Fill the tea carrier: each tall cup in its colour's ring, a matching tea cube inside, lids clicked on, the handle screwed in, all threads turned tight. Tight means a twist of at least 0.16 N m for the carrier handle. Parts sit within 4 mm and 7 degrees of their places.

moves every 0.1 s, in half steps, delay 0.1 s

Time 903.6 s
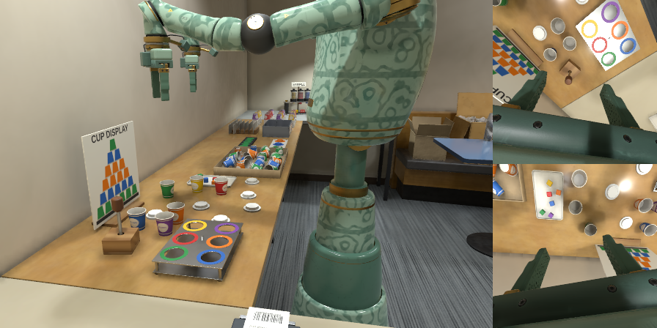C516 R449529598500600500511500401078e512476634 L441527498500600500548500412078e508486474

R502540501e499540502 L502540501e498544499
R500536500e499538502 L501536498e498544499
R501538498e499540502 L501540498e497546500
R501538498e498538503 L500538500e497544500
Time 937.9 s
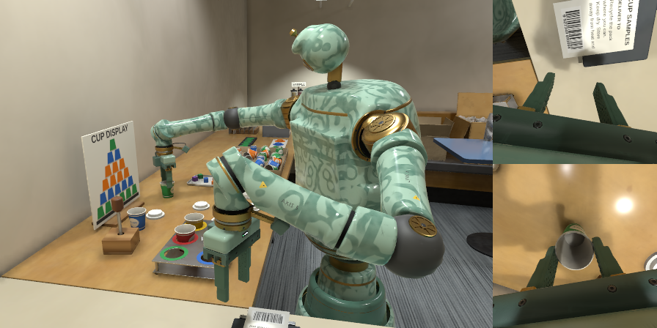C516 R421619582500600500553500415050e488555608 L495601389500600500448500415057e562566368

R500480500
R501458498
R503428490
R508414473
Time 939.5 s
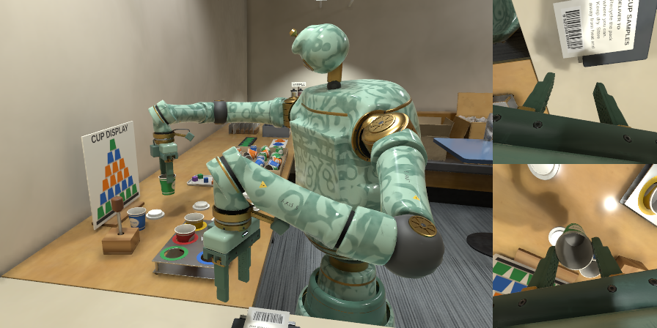C516 R435596527500600501553500415048e473546588 L495601389500600500448500415057e562566368

R529498392
R529498392
R529498392
R530498390
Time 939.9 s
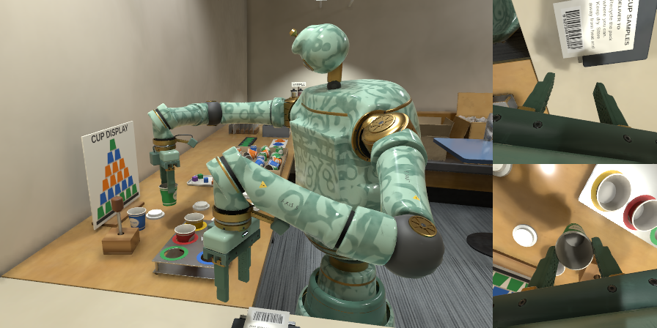C516 R441596504500600501553500415048e468545571 L495601389500600500448500415057e562566368

R529498392
R529500392
R529502394
R529506394
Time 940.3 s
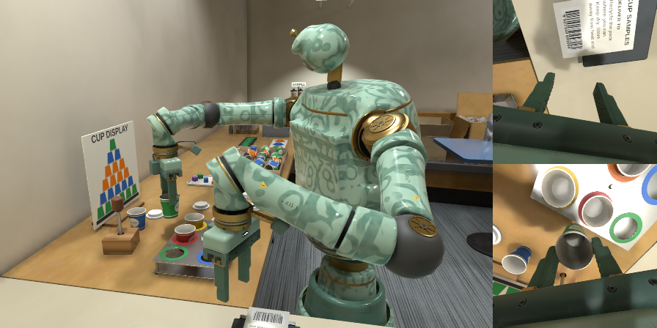C516 R446596481500600501553501415048e467543550 L495601389500600500448500415057e562566368

R529518399
R525532411
R516540439
R507538470
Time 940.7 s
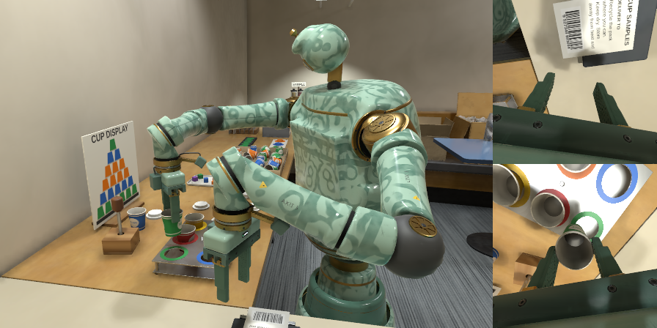C516 R452599460500600501553501415048e471545529 L495601389500600500448500415057e562566368

R502526491
hold
hold
hold
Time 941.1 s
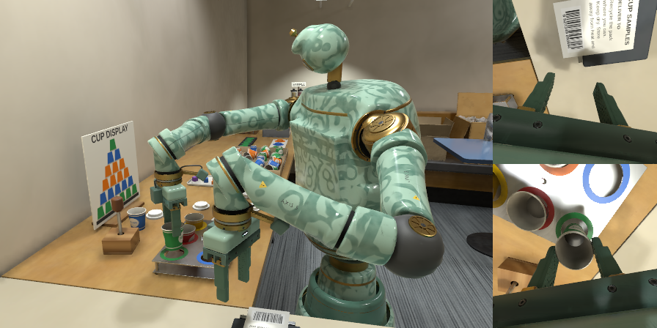C516 R453605456500600500553500415048e473548525 L495601389500600500448500415057e562566368

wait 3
R502510501
R499522502
R499538502
R500548500
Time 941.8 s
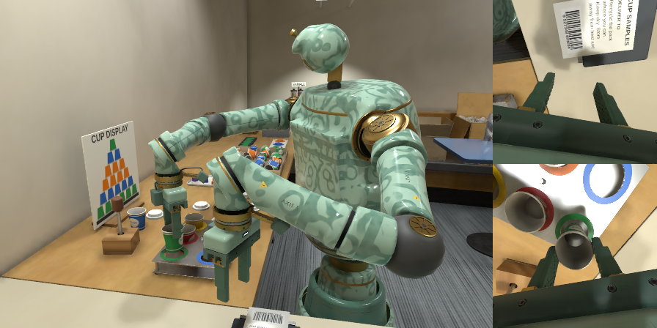C516 R453607456500600500553500415048e473550526 L495601389500600500448500415057e562566368

R502544501
R502530501
R502518501
R500508500498500499516
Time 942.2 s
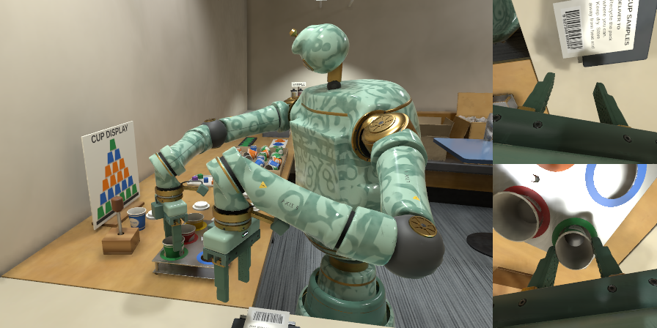C516 R453616456500600500553500415048e474555525 L495601389500600500448500415057e562566368

R500502500
R500500500500500500500
hold
hold
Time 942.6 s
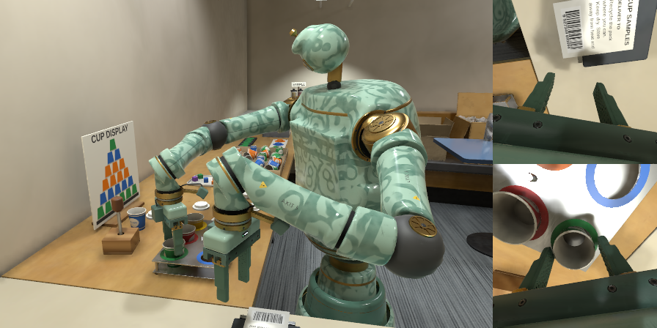C516 R453617456501600500553500415064e474556525 L495601389500600500448500415057e562566368

hold
R500480503
R498460506
R482446524
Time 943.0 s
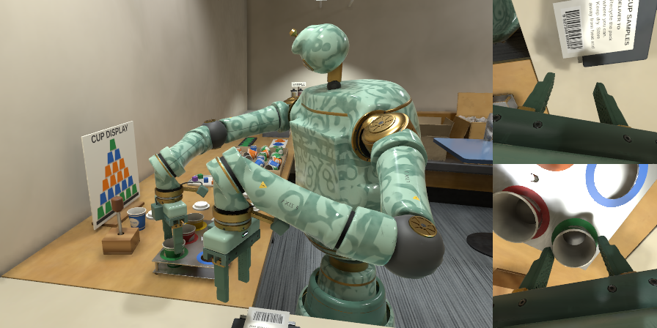C516 R453615456500600500553500415064e474555525 L495601389500600500448500415057e562566368

R468444546
R450458570
R440476583500500500514
R435490589
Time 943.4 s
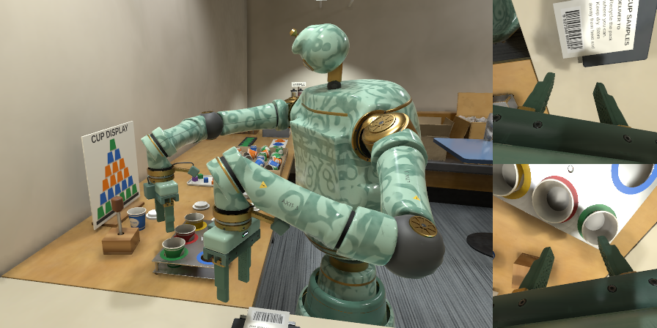C516 R445605467500600500553500415064e470550533 L495601389500600500448500415057e562566368

R433496592
R436500592
R437500590
R437500590
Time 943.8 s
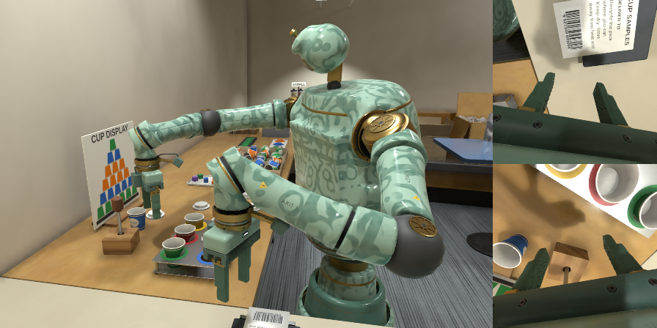C516 R431604486500600500553499415078e467550547 L495601389500600500448500415057e562566368

R435502589
R435504589
R443508580
R456512562
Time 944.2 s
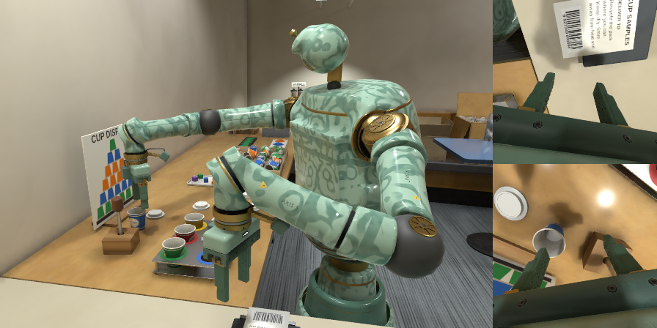C516 R417605504501600500553499415078e467551556 L495601389500600500448500415057e562566368

R472516541
R487510520
hold
hold
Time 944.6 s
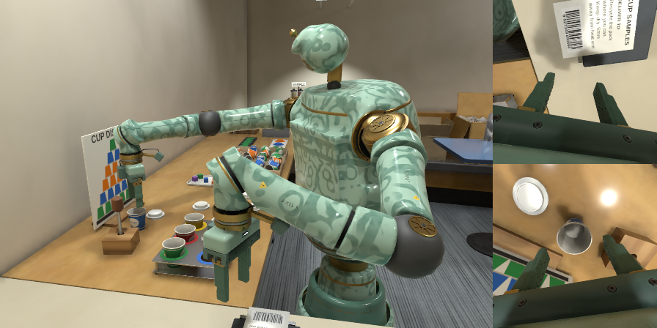C516 R412608512501600500553499415078e467552559 L495601389500600500448500415057e562566368

hold
hold
R500510500
R500522500
R500536500
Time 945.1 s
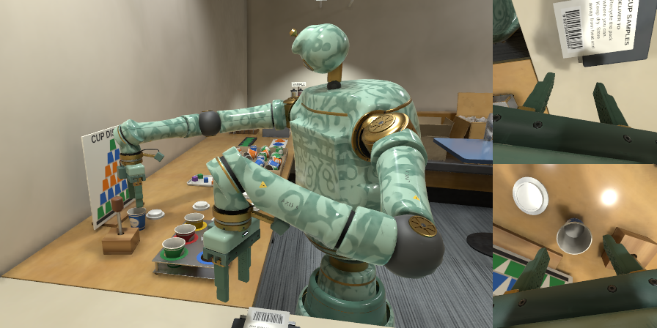C516 R412608512500600500553500415078e467552559 L495601389500600500448500415057e562566368

R499540502
R500538503
R502528501
R501516498
